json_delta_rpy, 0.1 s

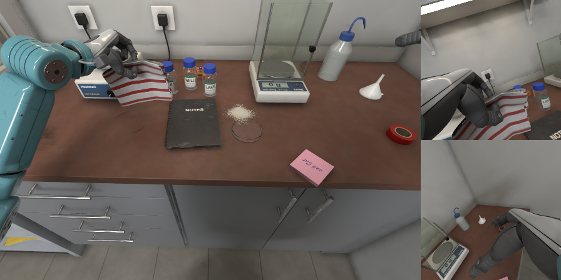R 460 -308 1196, 77 27 -58, 20 -96 -18, 96, tips 15 -12 123, 21 106 124, 4 106 125. L 654 205 1066, 49 -43 -76, -86 -12 -49, 10, tips 18 -25 110, 19 -52 106, 6 -48 67. Camera 168 2 1308, 67 2 -74, 3 -100 0

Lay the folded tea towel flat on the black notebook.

{"left": {"position": {"x": 6.6, "y": -21.5, "z": -0.9}, "rotation": {"roll": 0.0, "pitch": -0.1, "yaw": -1.2}, "grip": 0.00}}
